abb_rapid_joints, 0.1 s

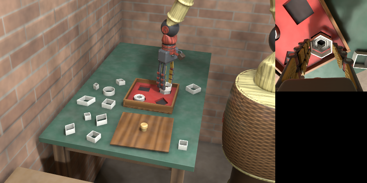R joints 16 17 41 97 0 25 7, 503 -136 868, 0 0 -100, -39 -92 0, 55. Torso joints 281. Base. Camera 154 1202 1601, 30 -81 -50, -93 -36 2
MoveAbsJ [16.2,17.1,41.5,96.8,0.3,24.5,6.7], vmax, fine, tool0;
g_MoveTo 55.1;
Set_torso [280.8];
Set_base [0.0,0.0,0.0];

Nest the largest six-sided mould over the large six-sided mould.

MoveAbsJ [16.1,17.7,41.7,96.5,0.4,24.0,6.8], vmax, fine, tool0;
g_MoveTo 47.5;
Set_base [0.2,0.0,0.0];
